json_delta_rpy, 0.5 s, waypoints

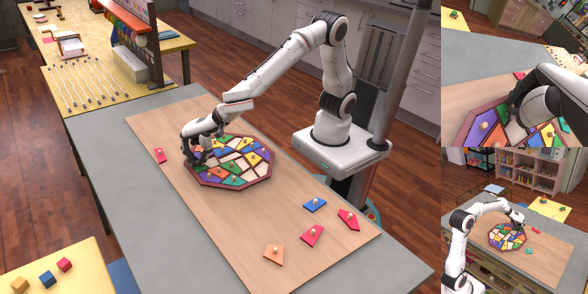R 699 -35 47, 2 -1 -100, 60 -80 2, 4, tips 21 52 176, 34 76 178, 9 78 178, -14 58 87, -31 57 78. Base. Camera 1097 796 797, -41 -69 -60, -85 52 -1

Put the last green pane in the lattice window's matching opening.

{"arm": {"position": {"x": 0.3, "y": -0.5, "z": 9.9}, "grip": 0.19, "thumb": {"thumb_x": 0.0, "thumb_y": -10.4, "thumb_z": -0.1}, "index": {"index_x": 0.0, "index_y": 13.9, "index_z": 0.0}, "middle": {"middle_x": 0.0, "middle_y": 10.8, "middle_z": 0.0}, "ring": {"ring_x": 0.0, "ring_y": 0.0, "ring_z": 3.0}, "little": {"little_x": 0.0, "little_y": 0.0, "little_z": 2.0}}, "base": {"forward": -0.1, "left": -0.1, "turn_left": 0.0}}
